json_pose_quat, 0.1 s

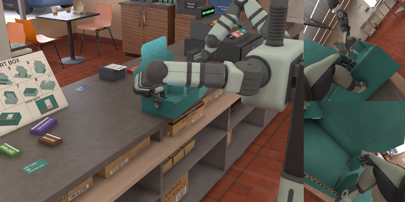R 505 -171 1014, 0 0 -100, 100 -8 0, 81, tips 13 -23 95, 17 101 96, 2 104 94, -10 100 96. L 519 64 1003, 4 -38 -92, -7 92 -39, 58, tips 13 -4 104, 18 -75 106, 4 -74 106, -10 -70 102. Base. Camera -327 1323 1654, 53 -75 -39, -82 -58 -2
{"right": {"position": [0.505, -0.171, 1.014], "rotation": [0.001, 0.733, 0.680, -0.001], "gripper": 0.081, "thumb": [0.013, -0.023, 0.095], "index": [0.017, 0.101, 0.096], "middle": [0.002, 0.104, 0.094], "ring": [-0.010, 0.100, 0.096]}, "left": {"position": [0.519, 0.064, 1.003], "rotation": [0.013, -0.041, 0.979, -0.197], "gripper": 0.058, "thumb": [0.013, -0.004, 0.104], "index": [0.018, -0.075, 0.106], "middle": [0.004, -0.074, 0.106], "ring": [-0.010, -0.070, 0.102]}, "base": [0.000, 0.000, 0.000]}

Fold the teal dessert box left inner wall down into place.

{"right": {"position": [0.505, -0.171, 1.011], "rotation": [-0.003, 0.732, 0.681, -0.004], "thumb": [0.013, -0.020, 0.097], "middle": [0.003, 0.104, 0.095]}, "left": {"position": [0.522, 0.067, 0.995], "rotation": [0.013, -0.049, 0.986, -0.160], "gripper": 0.047, "thumb": [0.013, -0.012, 0.104], "index": [0.018, -0.071, 0.106], "middle": [0.004, -0.072, 0.105]}}
